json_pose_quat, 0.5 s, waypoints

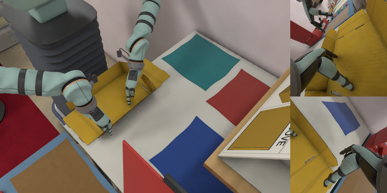R 527 -176 79, -31 -4 -95, 94 12 -32, 61, tips 13 -11 103, 12 89 104, 5 37 62. L 469 23 10, 0 0 -100, -57 82 0, 62, tips 12 12 103, 13 -89 104, 5 -37 63. Base. Camera 915 -334 780, -42 41 -81, 71 71 -1
{"right": {"position": [0.527, -0.176, 0.079], "rotation": [0.106, -0.652, -0.741, 0.119], "gripper": 0.061, "thumb": [0.013, -0.011, 0.103], "index": [0.012, 0.089, 0.104], "middle": [0.005, 0.037, 0.062]}, "left": {"position": [0.469, 0.023, 0.010], "rotation": [0.001, 0.301, -0.954, 0.001], "gripper": 0.062, "thumb": [0.012, 0.012, 0.103], "index": [0.013, -0.089, 0.104], "middle": [0.005, -0.037, 0.063]}, "base": [0.000, 0.000, 0.000]}

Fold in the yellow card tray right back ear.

{"right": {"position": [0.507, -0.176, 0.052], "rotation": [0.107, -0.653, -0.741, 0.119], "gripper": 0.060, "thumb": [0.012, -0.011, 0.103], "index": [0.012, 0.090, 0.104]}, "left": {"position": [0.468, 0.024, 0.004], "rotation": [-0.001, 0.301, -0.954, 0.003], "gripper": 0.059, "thumb": [0.013, 0.008, 0.104], "index": [0.014, -0.089, 0.104], "middle": [0.006, -0.037, 0.062]}, "base": [-0.001, 0.000, 0.000]}
